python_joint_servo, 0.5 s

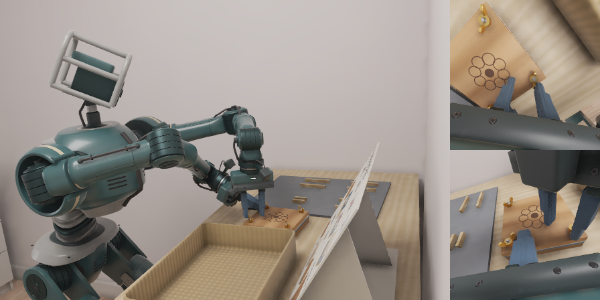R joints 104 -19 -115 90 -132 92 125, 472 133 48, 89 -10 -45, -12 -99 -1, 0. L joints 99 24 -95 90 -80 89 7, 473 72 56, -3 0 -100, -85 -52 2, 34. Torso joints 246. Base. Camera 871 -953 493, -41 89 -22, 91 40 -9
right.servo_j([1.812, -0.340, -2.006, 1.573, -2.310, 1.610, 2.177])
right.gripper.move(0.000)
left.servo_j([1.736, 0.417, -1.664, 1.567, -1.395, 1.561, 0.119])
left.gripper.move(0.034)
torso.move(0.246)
base.move(0.000, 0.000, 0.000)

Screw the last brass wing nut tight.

right.servo_j([1.784, -0.335, -2.016, 1.560, -2.287, 1.571, 2.159])
left.servo_j([1.717, 0.370, -1.665, 1.554, -1.418, 1.550, 0.013])
torso.move(0.245)
